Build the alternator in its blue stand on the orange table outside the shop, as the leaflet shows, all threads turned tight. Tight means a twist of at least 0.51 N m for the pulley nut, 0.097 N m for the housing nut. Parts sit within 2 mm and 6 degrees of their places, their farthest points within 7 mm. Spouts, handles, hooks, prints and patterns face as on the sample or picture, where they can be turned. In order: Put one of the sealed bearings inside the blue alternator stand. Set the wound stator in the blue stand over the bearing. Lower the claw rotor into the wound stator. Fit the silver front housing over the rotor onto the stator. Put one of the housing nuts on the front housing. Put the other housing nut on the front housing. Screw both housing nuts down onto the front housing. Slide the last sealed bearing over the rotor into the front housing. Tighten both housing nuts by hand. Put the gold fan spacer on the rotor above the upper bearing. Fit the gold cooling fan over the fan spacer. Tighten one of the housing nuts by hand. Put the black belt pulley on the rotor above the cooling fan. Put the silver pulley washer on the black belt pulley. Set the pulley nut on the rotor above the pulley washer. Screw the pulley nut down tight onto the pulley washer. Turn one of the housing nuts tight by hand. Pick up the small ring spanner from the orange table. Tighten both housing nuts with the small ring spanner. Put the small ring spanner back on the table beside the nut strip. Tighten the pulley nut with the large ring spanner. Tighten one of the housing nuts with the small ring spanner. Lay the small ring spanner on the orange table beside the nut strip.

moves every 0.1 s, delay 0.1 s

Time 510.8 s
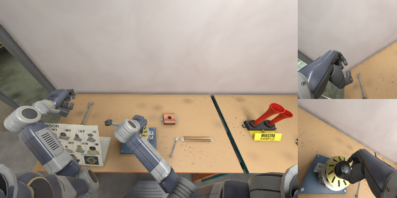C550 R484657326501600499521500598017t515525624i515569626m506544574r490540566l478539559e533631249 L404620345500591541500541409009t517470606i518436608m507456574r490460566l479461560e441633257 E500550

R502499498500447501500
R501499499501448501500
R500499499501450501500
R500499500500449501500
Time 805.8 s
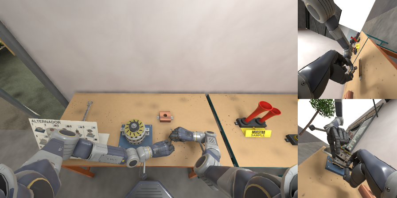C550 R535687322425565507435424511000t517535607i519556608m507544564r490543557l478542552e559630268 L531681307552569550417554512015t515475624i515432625m506457574r490460566l478461559e420612287 E500550

L502501501500500502500t500499500i500502500
L502502500t500495499i500506499m500500498r500500499l501500498
L502502501500501502500t500499500i500501500m500500501r500501500l501500500
L502502501t500495499i500504499m500499500r500500499l500500499
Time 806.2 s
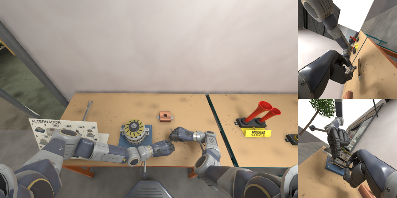C550 R535687322425565507435424511000t517535607i519555608m507544564r490543557l478542552e559630268 L532682308551570550416552513010t515472624i516437625m507457573r490460565l479461559e421612288 E500550

L501502502501500502500t500502501i500498501m500500501r500500501l500500501
L502502501t500498500i500503500r499500500
L502501501500500501500t500501501i500498501r500500501
L502501501500500501500i499498500
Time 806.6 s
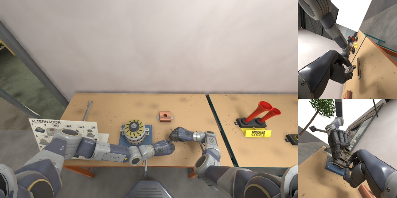C550 R535687322425565507435424511000t517535607i519555608m507544564r490543557l478542552e559630268 L533683309549571550414550513008t515471624i516437625m507457574r490460566l479461559e422613288 E500550

L502502501500500502500t500501500
L502502500
L502501501500501501500e502501500
L502501501500501502500e502501500
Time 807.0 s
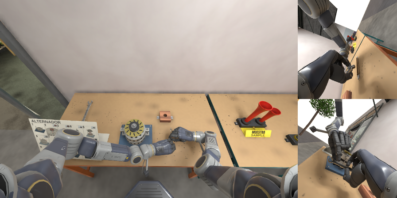C550 R535687322425565507435424511000t517535607i519555608m507544564r490543557l478542552e559630268 L534684310548572550413548513010t515472624i515435625m507457574r490460566l479461559e423613288 E500550

L501501500
L500500499
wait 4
Rt502507496m500501499l500500499
L499500499
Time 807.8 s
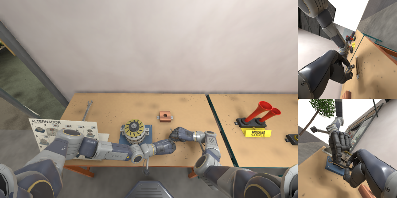C550 R535687322425565507435424511000t517535607i519555608m507544564r490543557l478542552e559630268 L534684310547573549413547514011t515472624i515435625m507457574r490460566l479461559e424613288 E500550

hold
hold
Lt500499500i500501500
L500501500t500495500i501505500
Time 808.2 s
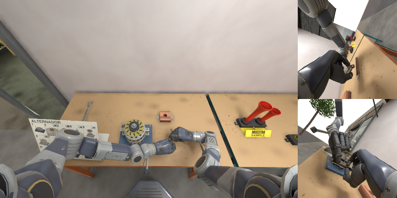C550 R535687322425565507435424511001t517535607i519555608m507545563r490543556l478542551e559630268 L534685310547573549413547514010t515472624i515435625m507457574r490460566l479461559e424613288 E500550

L500503501
L500503500t500496500i501505500
L500501499t500496500i500505500
Lt500496500i500505500
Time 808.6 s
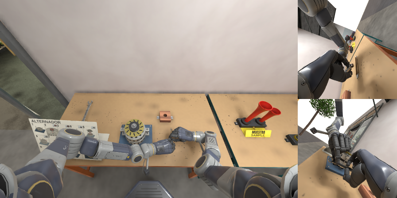C550 R535687322425565507435424511001t517535607i519555608m507545563r490543556l478542551e559630268 L534686311547573549413547514003t515467624i516441625m507457574r490460566l479461559e425613289 E500550

Lt499496500i500505500
Lt500496500i501505500
Lt500496500i501505500
Lt500499500i500502500
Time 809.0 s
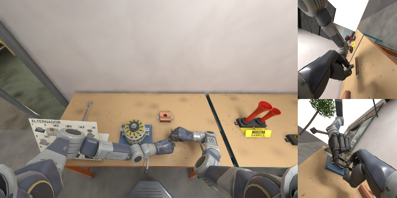C550 R535687322425565507435424511001t517535607i519555608m507545563r490543556l478542551e559630268 L534686311547573549413547514000t515462625i516446626m507457574r490460566l479461559e425613289 E500550

Lt501491497i501509496m500500499r500500499l500500499
Lt502483493i503517492m500500497r500500497l500500497
Lt503477490i505522489
Lt502479491i504521490m500500497r500500497l501500497
